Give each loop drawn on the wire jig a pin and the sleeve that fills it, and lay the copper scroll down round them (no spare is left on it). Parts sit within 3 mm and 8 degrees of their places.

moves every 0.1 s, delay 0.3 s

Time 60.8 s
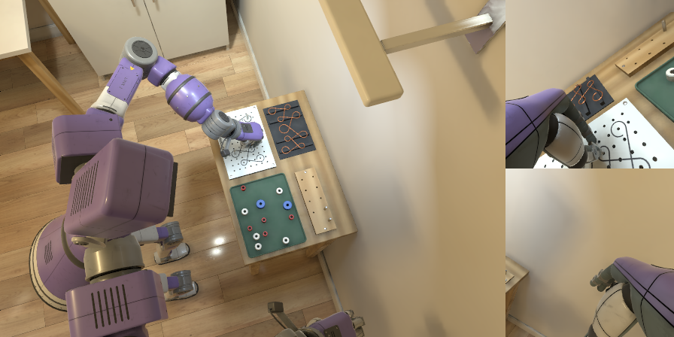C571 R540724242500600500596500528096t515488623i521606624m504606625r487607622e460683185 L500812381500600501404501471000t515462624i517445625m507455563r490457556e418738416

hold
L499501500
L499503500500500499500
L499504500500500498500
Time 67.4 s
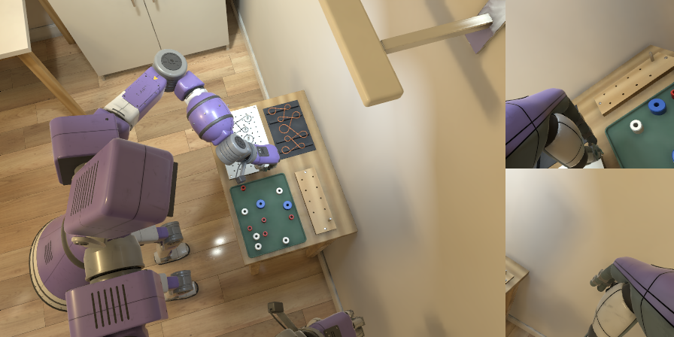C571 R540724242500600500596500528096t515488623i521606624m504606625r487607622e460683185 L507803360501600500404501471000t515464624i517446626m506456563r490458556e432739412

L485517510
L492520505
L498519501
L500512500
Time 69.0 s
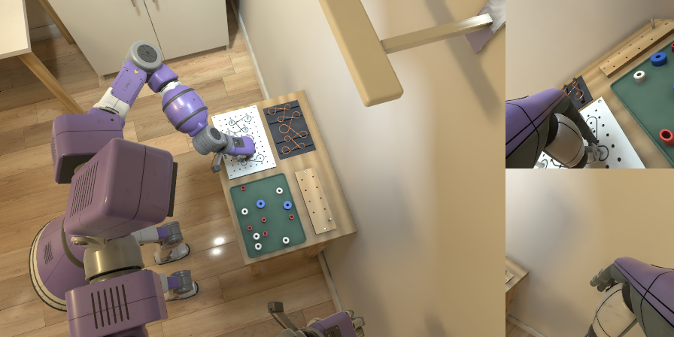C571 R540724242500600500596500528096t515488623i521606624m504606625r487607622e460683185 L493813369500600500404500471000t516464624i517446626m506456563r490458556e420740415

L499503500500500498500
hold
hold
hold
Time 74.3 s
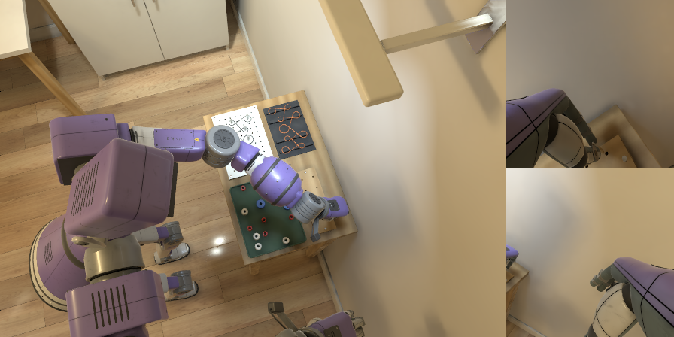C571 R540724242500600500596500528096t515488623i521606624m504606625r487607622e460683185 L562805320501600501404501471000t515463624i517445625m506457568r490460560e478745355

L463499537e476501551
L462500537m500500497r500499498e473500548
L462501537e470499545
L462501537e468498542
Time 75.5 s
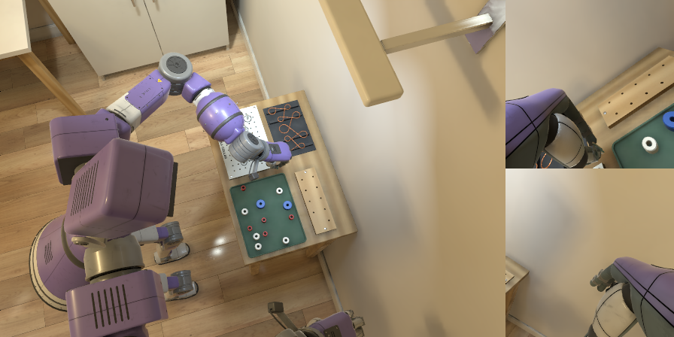C571 R540724242500600500596500528096t515488623i521606624m504606625r487607622e460683185 L517802364501600501404501471000t516463624i517445625m507455563r490457555e439740408

L488517512
L495520506
L498519503
L499512500
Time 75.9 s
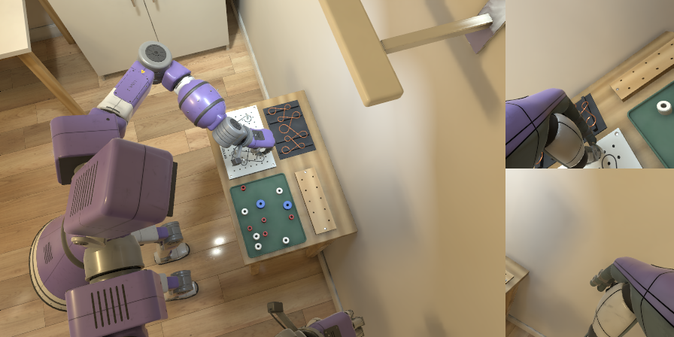C571 R540724242500600500596500528096t515488623i521606624m504606625r487607622e460683185 L508806373500600500404500471000t516463624i517445625m507455563r490457555e428739413

hold
hold
hold
L501501500
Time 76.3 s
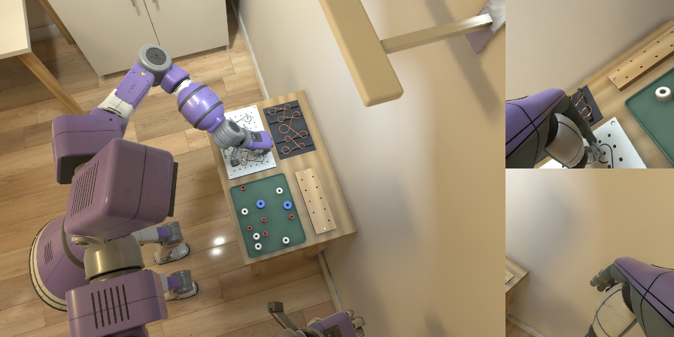C571 R540724242500600500596500528096t515488623i521606624m504606625r487607622e460683185 L507812373500600501404500471000t516463624i517445625m507455563r490457555e428741413

L501502500
L500504500
hold
L500502500
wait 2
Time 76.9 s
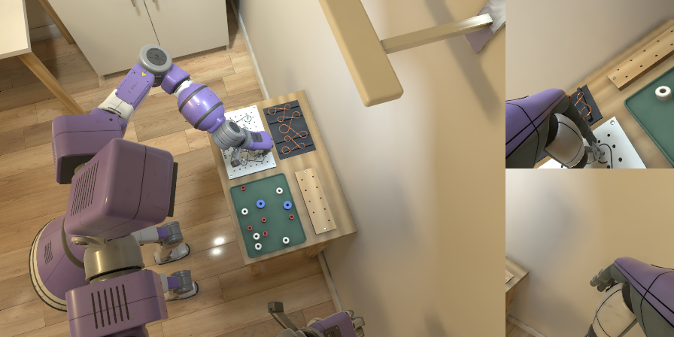C571 R540724242500600500596500528096t515488623i521606624m504606625r487607622e460683185 L507813373500600500404500471000t516463624i517445625m507455563r490457555e428742412

hold
L500503500
L500505501
hold
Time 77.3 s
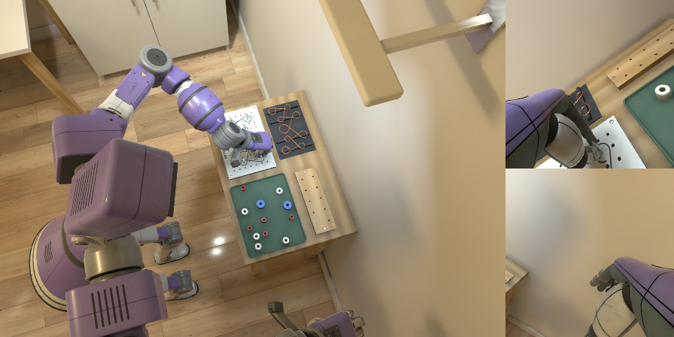C571 R540724242500600500596500528096t515488623i521606624m504606625r487607622e460683185 L507813373500600500404500471000t516463624i517445625m507455563r490457555e428742412

L500501500
hold
hold
L500501500t501495499i501505499
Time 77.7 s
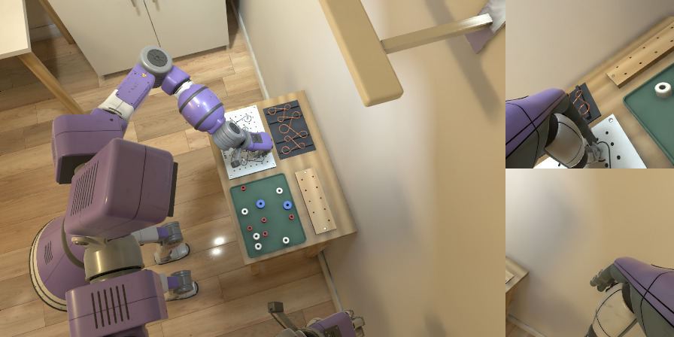C571 R540724242500600500596500528096t515488623i521606624m504606625r487607622e460683185 L507814374500600501404500471000t516463624i517445625m507455563r490457555e428742412

Lt501500500i500501500
L500501500t500501500i500499500
Lt500502500i500499500
Lt500502500i500498500
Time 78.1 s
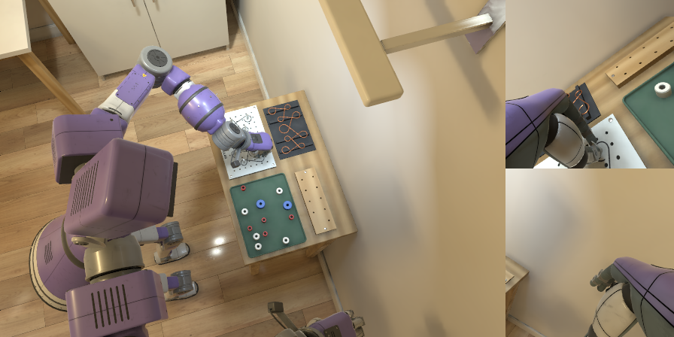C571 R540724242500600500596500528096t515488623i521606624m504606625r487607622e460683185 L507815374500600501404500471000t516464624i517444626m507455563r490457555e428742412

L500499500t500503500i500497500
L500491499t500508500i499490500m500500503r500502504
L500483495t499514500i498485500m500501504r500501505
L500484479t499513500i498485500m500501508r500501506e511496497
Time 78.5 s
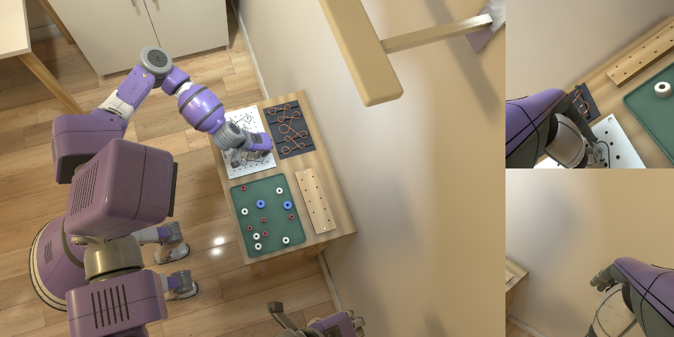C571 R540724242500600500596500528096t515488623i521606624m504606625r487607622e460683185 L507815373500600500404500471003t516467624i517443625m507455563r490457555e428742412

L499490461r500501506e522504491
L500496449m500500506r500501505e530511484
L500499448m500500504e532515480
L500499448e533516476
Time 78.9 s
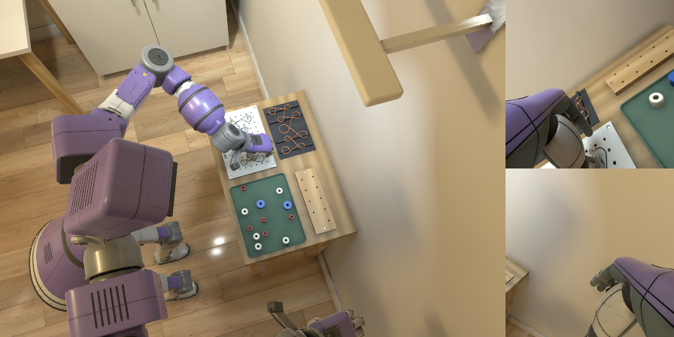C571 R540724242500600500596500528096t515488623i521606624m504606625r487607622e460683185 L507809362500600500404500471025t515481624i515426625m507457571r490459563e432742411

L498501448r500500501e532517473
L499503454e528516473
L500508463e522514475
L500514476
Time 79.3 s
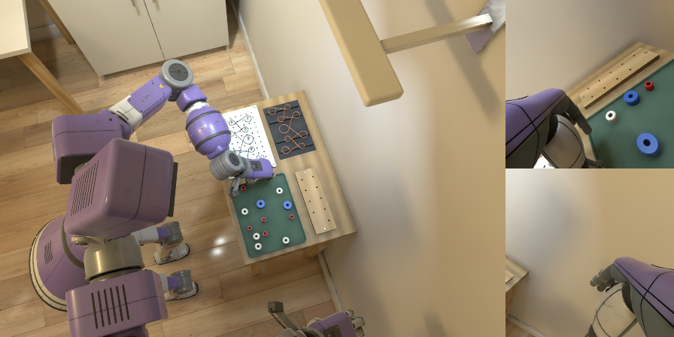C571 R540724242500600500596500528096t515488623i521606624m504606625r487607622e460683185 L507809340500600500404500471026t515482624i515425625m507457574r490459566e446749401

L500516488
L499512496
hold
hold
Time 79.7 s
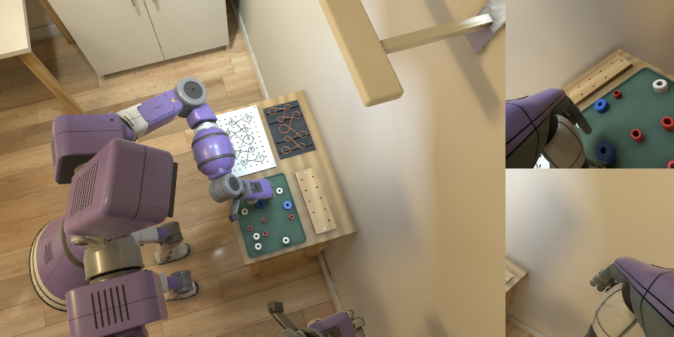C571 R540724242500600500596500528096t515488623i521606624m504606625r487607622e460683185 L507814331500600501404500471026t515482624i515425625m507457574r490459566e452754393

hold
L501505501t500495500i500506500
L502510501
L501511500i500506500
L500508499t500496500i500506500
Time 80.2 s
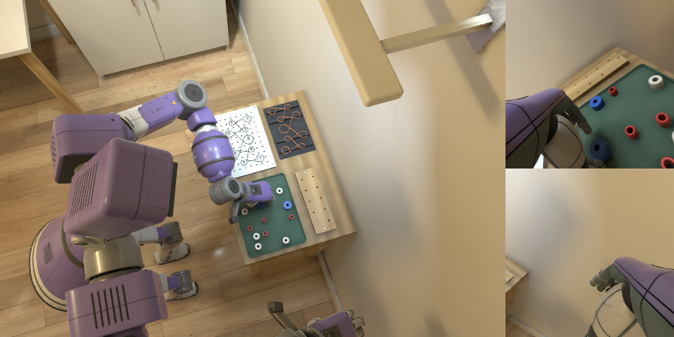C571 R540724242500600500596500528096t515488623i521606624m504606625r487607622e460683185 L507815331500600501404500471024t515481624i515426626m507457574r490459566e452755392

L500505499i500506500
L500502500t500496500i500506500
Lt500499500i500503499
L500499500t500494499i501507498m500500499r500500499
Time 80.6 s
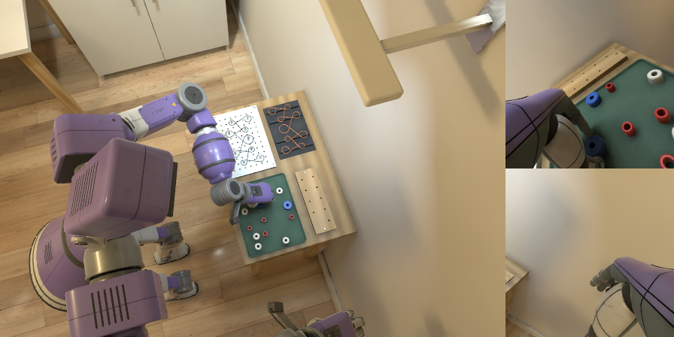C571 R540724242500600500596500528096t515488623i521606624m504606625r487607622e460683185 L507819331500600501404500471016t515476624i515433626m507457574r490459566e452757392

L500493500t501490498i502511497m500500497r500500497
L500484501t501488497i502511497
L499474508t501487497i502512497m500500497r500500497e499484512
L497469518m500500497r500500497e494479519
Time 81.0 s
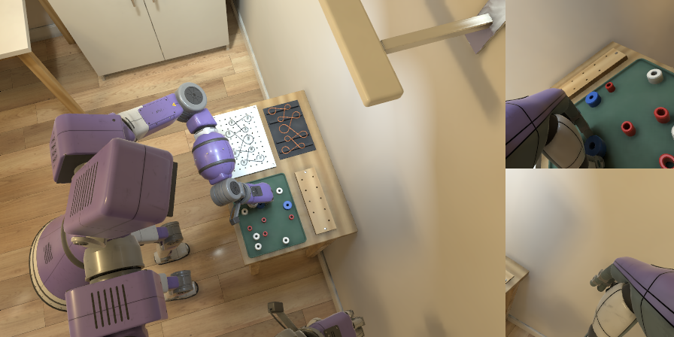C571 R540724242500600500596500528096t515488623i521606624m504606625r487607622e460683185 L507818331500600501404500471015t515476624i515435625m507457573r490459565e452756392

L494478533m500500497e481480527
L492492545m500500497r500500497e468483532
L491499551e461483532
L491500550m500500497r500499497e461483528
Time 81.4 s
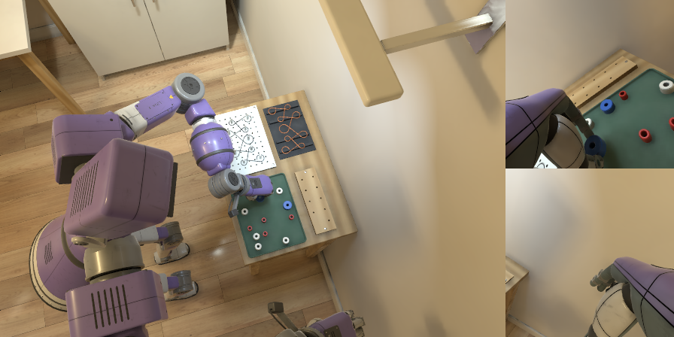C571 R540724242500600500596500528096t515488623i521606624m504606625r487607622e460683185 L506807339500600501404500471014t515475624i515435626m507456569r490459561e448749399

L491500551e460482525
L491500551m500500497r500499498e460483521
L492500551e461483517
L492500551m500499498r500499499e463484513
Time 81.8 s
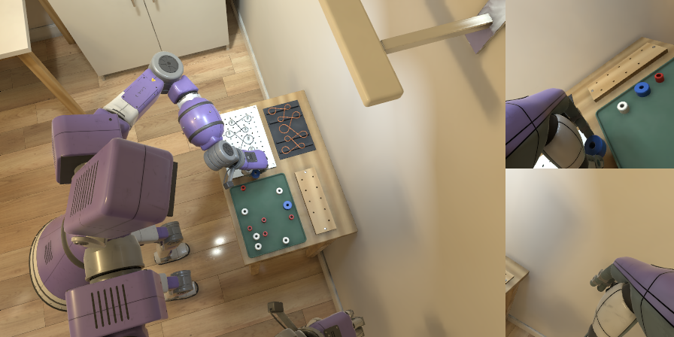C571 R540724242500600500596500528096t515488623i521606624m504606625r487607622e460683185 L502807363500600500404500471014t515475624i515435626m507456565r490458557e432742411

L492500548e466485510
L492501545e471487507
L494504531
L497507518
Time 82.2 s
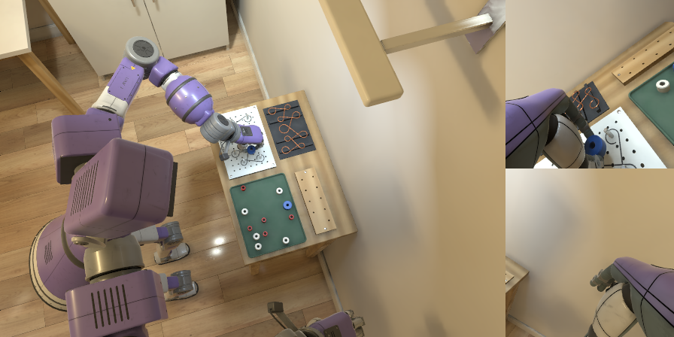C571 R540724242500600500596500528096t515488623i521606624m504606625r487607622e460683185 L498807382500600500404500471014t515475624i515435626m507456563r490457556e416735417

L499507508
hold
hold
hold
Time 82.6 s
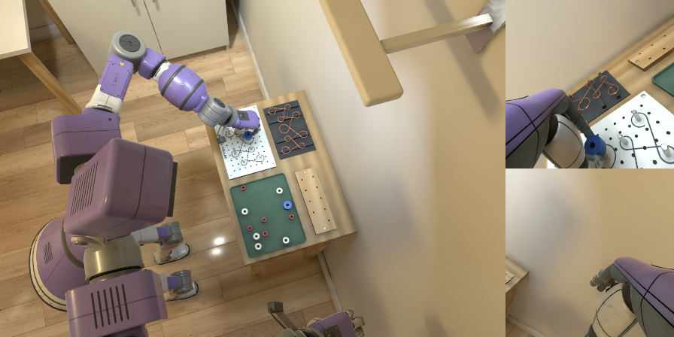C571 R540724242500600500596500528096t515488623i521606624m504606625r487607622e460683185 L497809391500600500404500471014t515475624i515435626m507455563r490457556e411734418

L500503499
L501507500
L501510500t502488498
L500513500
L500514500
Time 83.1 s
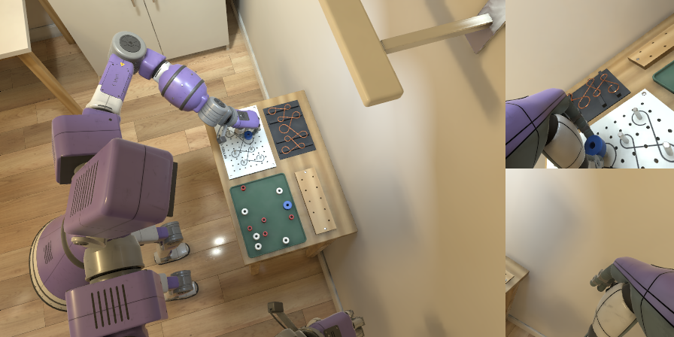C571 R540724242500600500596500528096t515488623i521606624m504606625r487607622e460683185 L497811391500600500404500471014t515475624i515435626m507455563r490457556e411734417

L500513500
L500508500
hold
hold
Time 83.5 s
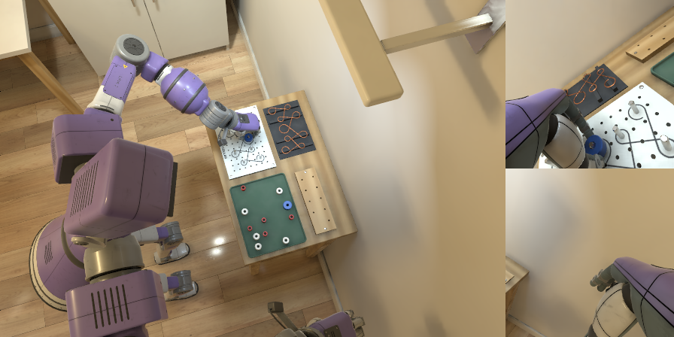C571 R540724242500600500596500528096t515488623i521606624m504606625r487607622e460683185 L497816391500600500404500471015t516475625i515435626m507455563r490457556e413737417

Lt501491498i501509498
L500501500t500497499i500503499
Lt500501500i500499500
Lt500501500i500499500
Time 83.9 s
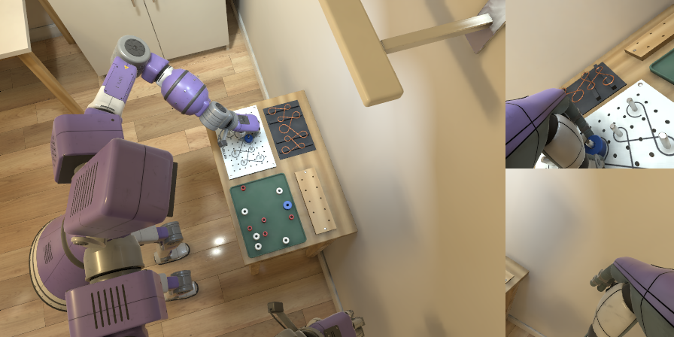C571 R540724242500600500596500528096t515488623i521606624m504606625r487607622e460683185 L497817391500600500404500471015t516475625i515435626m507455563r490457556e413737417

Lt500502500i500498500
L500499500t500502500i500498500
L500490500t500505500i500493500m500500502r500501501
L502480498t500503500i500494500m500501506r500501505
L509479484t500501500i500496500m500502507r500502506
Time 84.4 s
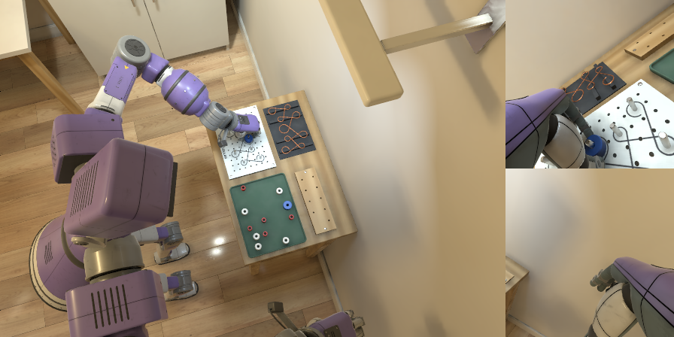C571 R540724242500600500596500528096t515488623i521606624m504606625r487607622e460683185 L497817391500600500404500471018t515477625i515432626m507455563r490457556e413737417

L518484468m499501507r500502506e526502496
L524492456m499500505r500501505
L527496452
L526500452
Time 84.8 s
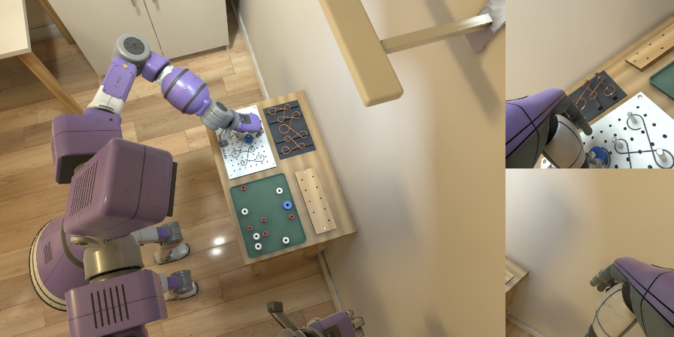C571 R540724242500600500596500528096t515488623i521606624m504606625r487607622e460683185 L502809382500600500404500471023t515480625i515427626m506457571r490460563e417736416

L526500451m500499501r500500501e545514478
L526500450e545512475
L525500453m500500501e542511473
L523503457m500500501e536512472
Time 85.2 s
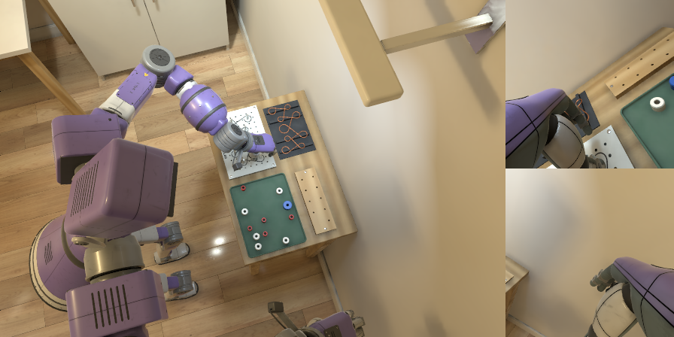C571 R540724242500600500596500528096t515488623i521606624m504606625r487607622e460683185 L513809361500600500404500471023t515480625i515426626m506457573r490460566e436742409

L519506464e529511474
L513513476e518511480
L506518488
L502512496
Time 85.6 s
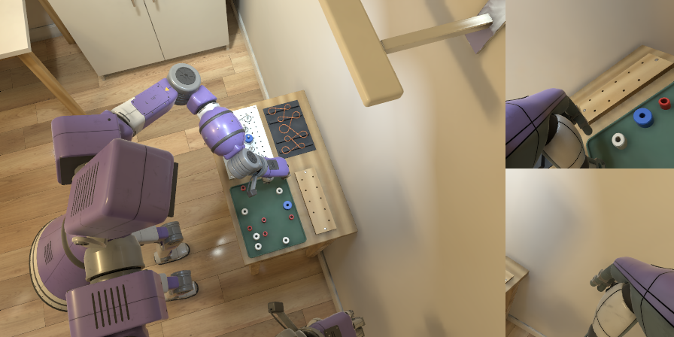C571 R540724242500600500596500528096t515488623i521606624m504606625r487607622e460683185 L522810346500600501404500471023t515480625i515426626m506457574r490460566e452747398

hold
hold
hold
L500505500t500495500i500507500
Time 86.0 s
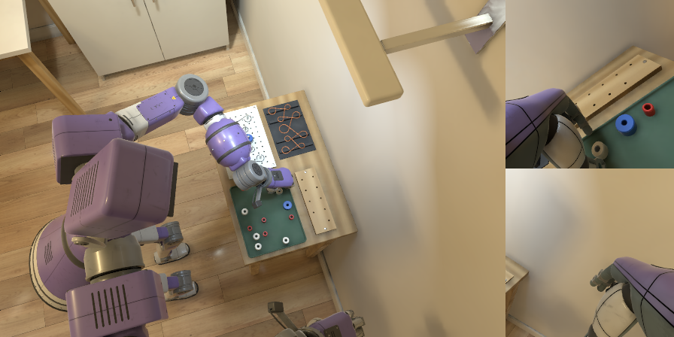C571 R540724242500600500596500528096t515488623i521606624m504606625r487607622e460683185 L523815343500600501404500471023t515480625i515426626m506457574r490460566e454750394

L500510500
L500511500t500495500i500507500
L500508501t500495500i500507500
L500505501t499495500i500507500
Lt499495500i500507500
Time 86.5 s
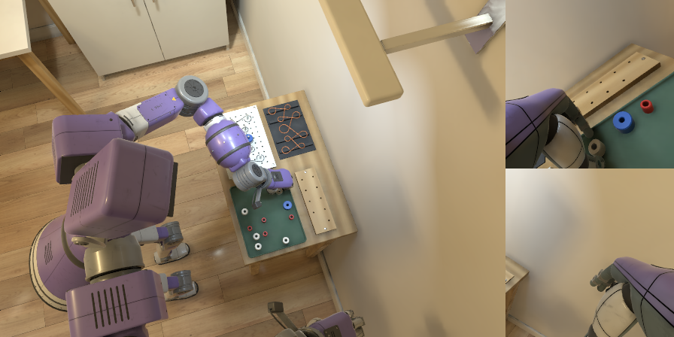C571 R540724242500600500596500528096t515488623i521606624m504606625r487607622e460683185 L523818343500600501404500471014t515474625i515433626m506457574r490460566e453752394

Lt500500499
Lt501495499i501506498m500500499
Lt501491497i502510496m500500497r500500497
L500499500t501487497i502512496
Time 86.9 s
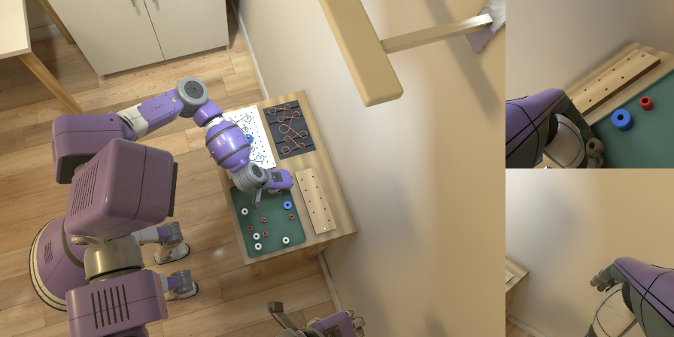C571 R540724242500600500596500528096t515488623i521606624m504606625r487607622e460683185 L523819343500600501404500471010t515472625i515438627m506456574r490460566e453752393

L500492500m500500497r500500497
L499483501t501487497m500500497r500500497
L496474509m500500497r500500497e496484512
L493470519m500500497r500500497e489479519
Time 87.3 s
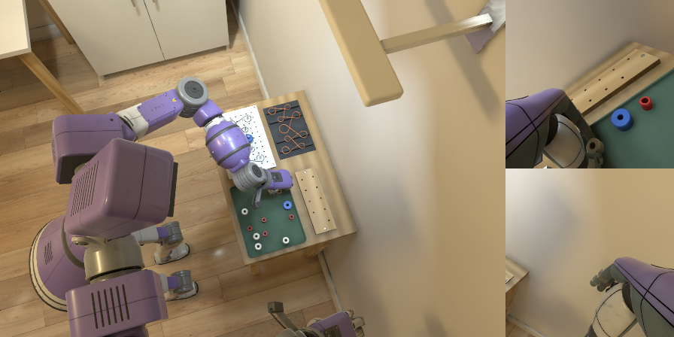C571 R540724242500600500596500528096t515488623i521606624m504606625r487607622e460683185 L523817343500600500404500471008t515471624i516440626m506456571r490460563e453752394

L488478533e477482526
L483492544i502512496m500500497r500499497e467487529
L480500549e461488529
L480500550e460487526
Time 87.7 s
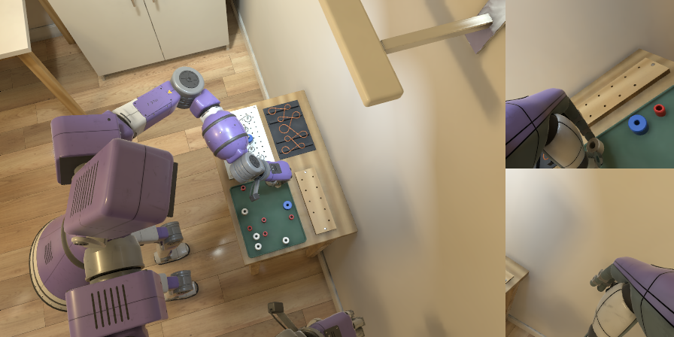C571 R540724242500600500596500528096t515488623i521606624m504606625r487607622e460683185 L519807353500600501404500471008t515471624i516439626m506456568r490460559e448745401

L481500548m500500497r500499499e461486522
L481500548
L481500550
L480501551m500499499r499499499
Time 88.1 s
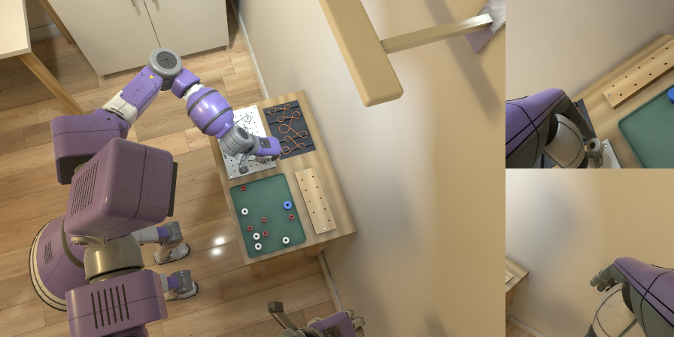C571 R540724242500600500596500528096t515488623i521606624m504606625r487607622e460683185 L512807371500600500404500471008t515471624i516440626m506456565r490459557e432740412

L480500550
L481500549
L481500547
L484500542
